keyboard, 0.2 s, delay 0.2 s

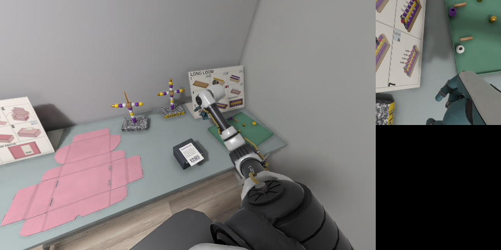R 86 504 627, -67 64 37, 71 70 7, 20, tips 15 22 125, 15 71 126, 6 44 74, -10 40 66, -21 39 59. Base. Head -35 41. Camera 628, 3 70 71, 100 -4 0

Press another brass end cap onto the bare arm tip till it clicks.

> d47 f7 w1 k1 e2 l6
